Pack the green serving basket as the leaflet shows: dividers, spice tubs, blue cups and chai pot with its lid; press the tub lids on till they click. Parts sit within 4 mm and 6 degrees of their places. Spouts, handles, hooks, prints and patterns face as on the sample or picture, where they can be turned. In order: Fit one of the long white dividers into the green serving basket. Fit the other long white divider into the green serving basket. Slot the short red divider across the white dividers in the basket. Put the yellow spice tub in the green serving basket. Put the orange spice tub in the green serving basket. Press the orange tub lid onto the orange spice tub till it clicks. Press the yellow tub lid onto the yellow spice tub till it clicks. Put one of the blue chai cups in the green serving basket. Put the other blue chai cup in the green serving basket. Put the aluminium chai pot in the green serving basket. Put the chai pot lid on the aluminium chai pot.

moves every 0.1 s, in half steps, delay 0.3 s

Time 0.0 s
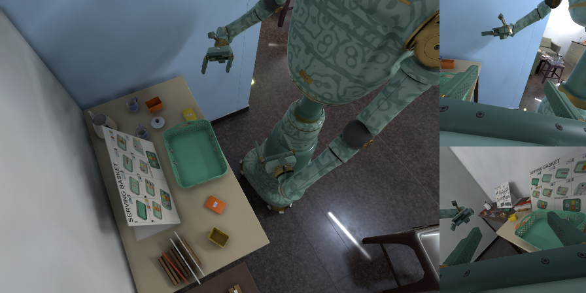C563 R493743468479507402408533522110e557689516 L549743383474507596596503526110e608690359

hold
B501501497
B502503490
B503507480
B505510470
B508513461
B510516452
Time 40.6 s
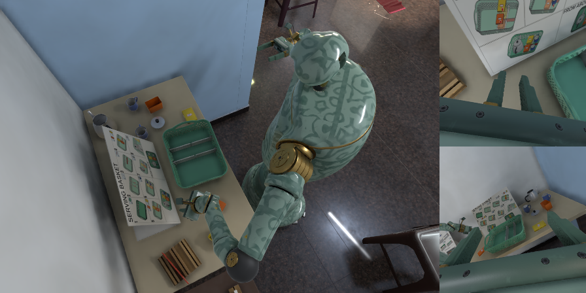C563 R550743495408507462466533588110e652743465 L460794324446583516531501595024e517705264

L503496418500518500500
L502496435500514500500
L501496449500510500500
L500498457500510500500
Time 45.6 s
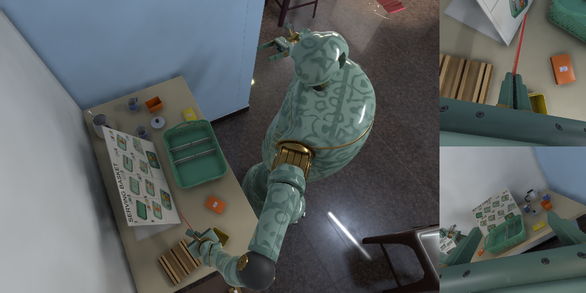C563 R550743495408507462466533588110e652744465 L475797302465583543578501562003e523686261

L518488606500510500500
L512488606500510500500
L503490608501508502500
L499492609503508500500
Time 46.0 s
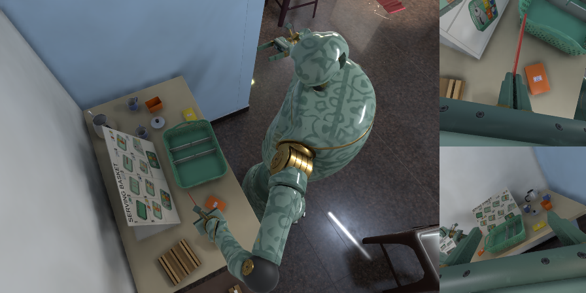C563 R550743495408507462466533588110e652744465 L481794322468583546582500557003e525692260

L492494610501510502500
L485498608500510500500e451576547
L481500606500508500500
L475498606500508500500
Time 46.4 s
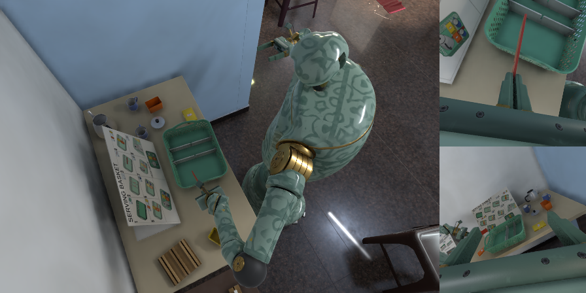C563 R550743495408507462466533588110e652744465 L482792346472583548586500551003e519706263

L470500606500508500500
L467500605500510500500
L465502604501510502500
L463502601501508502500
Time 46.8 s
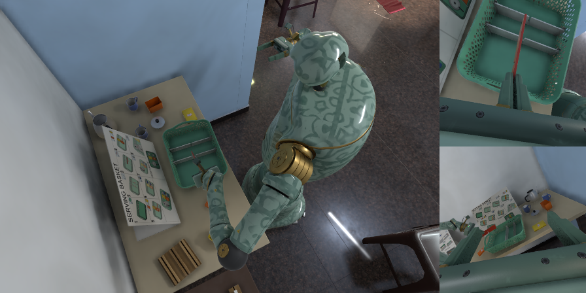C563 R550743495408507462466533588110e652744465 L478792369475583550589500545003e508722275

L463502595500506500500
L465502588500506500500
L471500570501506502500
L478500548501504502500
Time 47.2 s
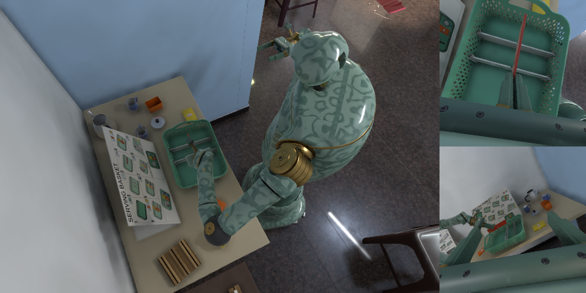C563 R550743495408507462466533588110e652744465 L471793392479583552592500538003e497732294

L490500522
hold
hold
hold
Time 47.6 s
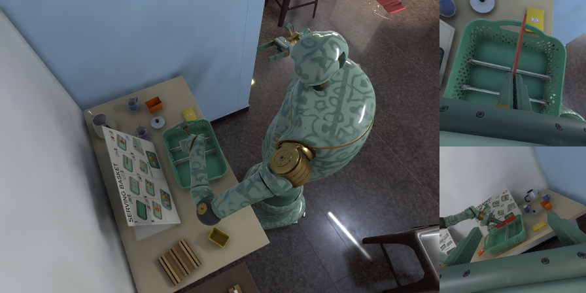C563 R550743495408507462466533588110e652744465 L464793408481583552594500534003e491735309

hold
L500520500
L503542500
L504558502
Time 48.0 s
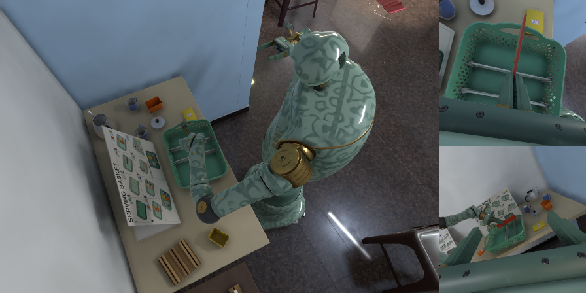C563 R550743495408507462466533588110e652744465 L464793408481583553594500534003e491735310

L504566502
L503558500500500500500
L502542499
L500530497
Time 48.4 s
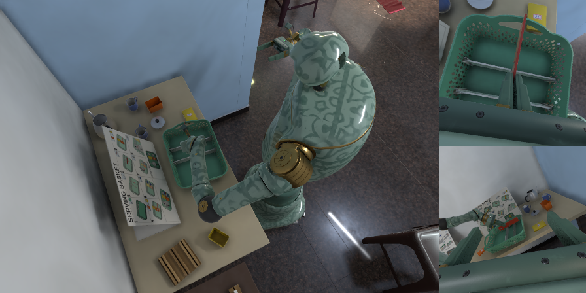C563 R550743495408507462466533588110e652744465 L465801409481583553594500534003e493738311

L502524499
L504520499
L506518498
L503516497
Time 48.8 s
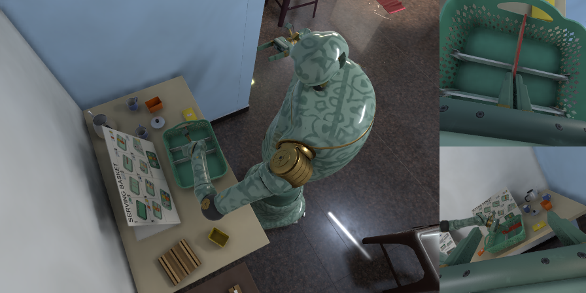C563 R550743495408507462466533588110e652744465 L465811409481583553594500534003e495742314

L502510499
L498506501
hold
L496500501
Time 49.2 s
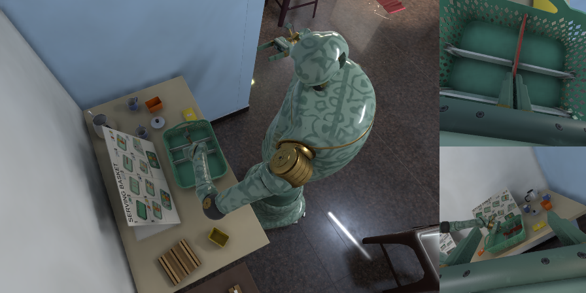C563 R550743495408507462466533588110e652744465 L465815408481583553594500534003e496743315

L496498501
L497498503
L497500503
hold
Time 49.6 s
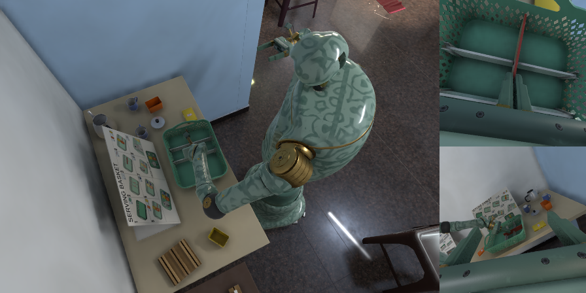C563 R550743495408507462466533588110e652744465 L465816409481583553594500534003e496744315

hold
L502504499
L503508497
hold
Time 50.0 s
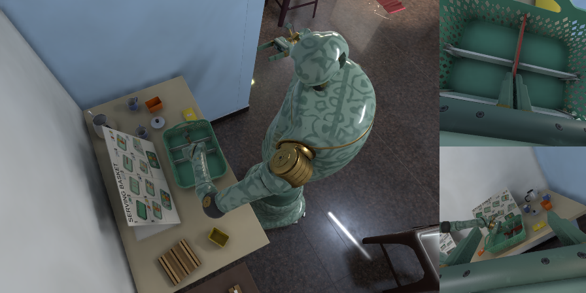C563 R550743495408507462466533588110e652744465 L464816409481583552594500534003e496744316

hold
hold
L502510499
L502518499
